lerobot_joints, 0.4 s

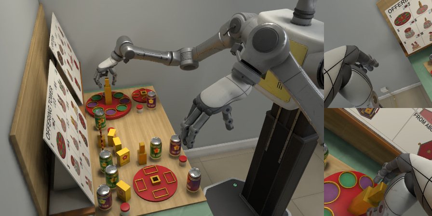R joints 10 44 12 91 39 -71 7, 583 -632 161, -1 1 -100, 98 -22 -1, 52, tips 13 17 134, 26 84 136, 7 85 135, -11 44 71. L joints 61 62 -27 133 68 -108 69, 572 238 515, 0 0 -100, -100 0 0, 104, tips 9 10 133, 25 -112 135, 7 -113 135, -11 -113 131. Torso joints 817. Base. Camera 907 649 948, -37 -72 -59, -90 43 4
{"right_j1.pos": 9.6, "right_j2.pos": 44.4, "right_j3.pos": 11.6, "right_j4.pos": 90.5, "right_j5.pos": 38.6, "right_j6.pos": -71.1, "right_j7.pos": 7.4, "right_grip.pos": 50, "right_thumb_x.pos": 13.0, "right_thumb_y.pos": 16.8, "right_thumb_z.pos": 134.0, "right_index_x.pos": 25.6, "right_index_y.pos": 84.5, "right_index_z.pos": 135.5, "right_middle_x.pos": 7.0, "right_middle_y.pos": 84.9, "right_middle_z.pos": 135.4, "right_ring_x.pos": -11.0, "right_ring_y.pos": 43.6, "right_ring_z.pos": 70.6, "left_j1.pos": 61.4, "left_j2.pos": 62.1, "left_j3.pos": -26.8, "left_j4.pos": 132.8, "left_j5.pos": 68.0, "left_j6.pos": -107.6, "left_j7.pos": 68.5, "left_grip.pos": 100, "left_thumb_x.pos": 8.8, "left_thumb_y.pos": 9.9, "left_thumb_z.pos": 133.1, "left_index_x.pos": 24.9, "left_index_y.pos": -112.5, "left_index_z.pos": 134.8, "left_middle_x.pos": 6.5, "left_middle_y.pos": -112.6, "left_middle_z.pos": 135.3, "left_ring_x.pos": -11.4, "left_ring_y.pos": -113.2, "left_ring_z.pos": 131.3, "t1.pos": 816.9, "forward.pos": 0.0, "left.pos": 0.0, "turn_left.pos": 0.0}

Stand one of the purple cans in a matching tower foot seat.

{"right_j1.pos": 9.1, "right_j2.pos": 48.2, "right_j3.pos": 15.0, "right_j4.pos": 99.6, "right_j5.pos": 41.2, "right_j6.pos": -80.2, "right_j7.pos": 11.9, "right_grip.pos": 66, "right_thumb_x.pos": 12.0, "right_thumb_y.pos": 7.4, "right_thumb_z.pos": 134.0, "right_index_x.pos": 25.6, "right_index_y.pos": 94.0, "right_index_z.pos": 135.5, "right_middle_x.pos": 7.1, "right_middle_y.pos": 94.5, "right_middle_z.pos": 135.4, "right_ring_x.pos": -11.0, "right_ring_y.pos": 43.6, "right_ring_z.pos": 71.4, "left_j1.pos": 61.4, "left_j2.pos": 62.1, "left_j3.pos": -26.8, "left_j4.pos": 132.8, "left_j5.pos": 68.0, "left_j6.pos": -107.6, "left_j7.pos": 68.5, "left_grip.pos": 100, "left_thumb_x.pos": 8.8, "left_thumb_y.pos": 9.9, "left_thumb_z.pos": 133.1, "left_index_x.pos": 24.9, "left_index_y.pos": -112.5, "left_index_z.pos": 134.8, "left_middle_x.pos": 6.5, "left_middle_y.pos": -112.6, "left_middle_z.pos": 135.3, "left_ring_x.pos": -11.4, "left_ring_y.pos": -113.2, "left_ring_z.pos": 131.3, "t1.pos": 816.9, "forward.pos": 0.0, "left.pos": 0.0, "turn_left.pos": 0.0}
